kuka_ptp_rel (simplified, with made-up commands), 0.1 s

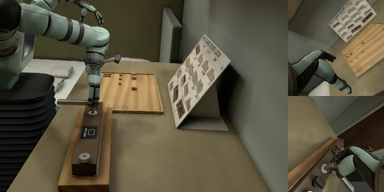R joints 136 93 -130 119 -140 124 -92, 422 -435 947, -14 -2 -99, -1 -100 2, 14, tips 13 24 104, 21 50 105, 4 51 106. L joints 138 78 -82 139 126 -101 123, 383 131 1084, 0 0 -100, -100 0 0, 81, tips 13 10 103, 18 -89 104, 3 -90 105. Torso joints 168. Base. Camera 474 -1218 1327, 13 90 -41, 99 -12 5

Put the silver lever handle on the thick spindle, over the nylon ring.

R: PTP_REL {A1 -0.15, A2 0.05, A3 0.01, A4 0.22, A5 -0.03, A6 -0.09, A7 0.27}
R: GRIP(0.0)
